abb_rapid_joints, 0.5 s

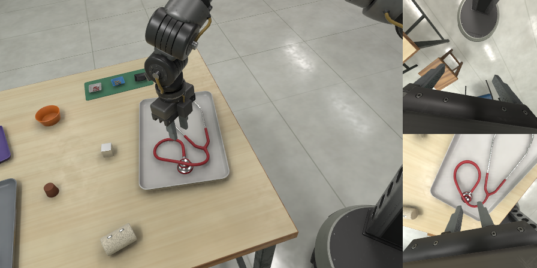R joints -14 110 -21 91 -54 19 12, 323 -701 139, 0 0 -100, -99 10 0, 34. L joints 131 -8 -101 121 -53 26 -136, 314 -40 277, 0 0 -100, 0 100 0, 110. Torso joints 803. Camera 769 -331 747, -56 -38 -74, -49 87 -7
T_ROB_R: MoveAbsJ [-13.8,110.4,-21.4,90.6,-53.8,19.4,11.6], vmax, fine, tool0;
T_ROB_R: g_MoveTo 34.1;
T_ROB_L: MoveAbsJ [131.0,-7.8,-101.3,121.3,-53.3,25.7,-136.4], vmax, fine, tool0;
T_ROB_L: g_MoveTo 110.0;
Set_torso [803.4];

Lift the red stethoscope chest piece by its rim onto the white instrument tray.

T_ROB_R: MoveAbsJ [-21.2,108.0,-15.6,89.4,-52.5,17.2,12.1], vmax, fine, tool0;
T_ROB_R: g_MoveTo 60.1;
T_ROB_L: MoveAbsJ [130.9,-7.9,-101.4,121.1,-53.3,25.8,-136.6], vmax, fine, tool0;
